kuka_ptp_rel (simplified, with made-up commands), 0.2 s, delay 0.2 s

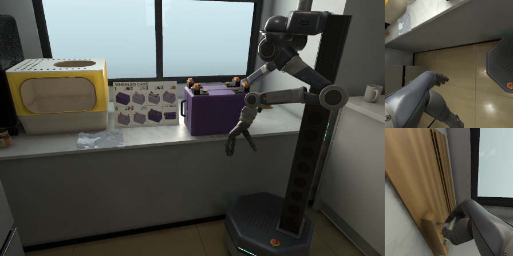R joints 65 61 -123 51 14 -56 66, 419 -620 754, -39 -54 -74, 81 -59 1, 5, tips 15 32 124, 16 59 125, 6 44 65, -10 42 58, -22 41 53. L joints -13 -57 17 129 0 -63 -1, 127 305 814, -44 26 -86, -90 -4 44, 96, tips 15 12 123, 21 -106 124, 4 -106 125, -13 -107 122, -28 -104 102. Torso joints 638. Base. Camera -195 1326 1392, 45 -79 -41, -86 -51 3

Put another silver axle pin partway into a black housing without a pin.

R: PTP_REL {A1 0.43, A2 0.51, A3 0.17, A4 0.95, A5 0.17, A6 -0.45, A7 -0.39}
R: GRIP(0.0)
